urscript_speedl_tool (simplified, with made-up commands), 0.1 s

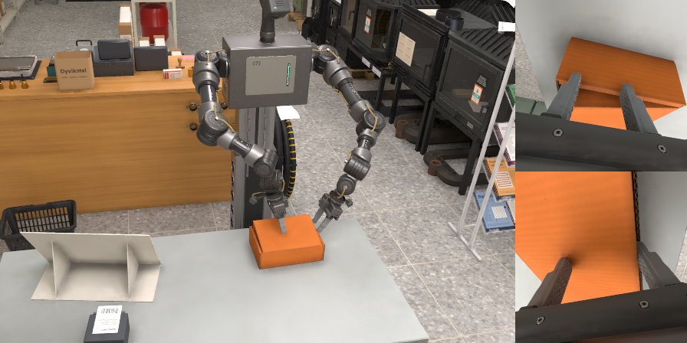R 139 1239 1628, 23 97 -9, -22 14 96, 78. L 290 1254 1656, -47 88 -11, 24 0 -97, 49. Base. Camera 2162, 2 52 85, 100 -4 0

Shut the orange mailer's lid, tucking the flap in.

right: speedl(in_tool([0.009, -0.007, 0.012, -0.43, -0.07, 0.07]), a=5)
right: rq_move(89)
left: speedl(in_tool([-0.018, 0.013, -0.093, 0.00, 0.00, 0.00]), a=5)
left: rq_move(140)
set_base([-0.001, 0.000, -0.01])
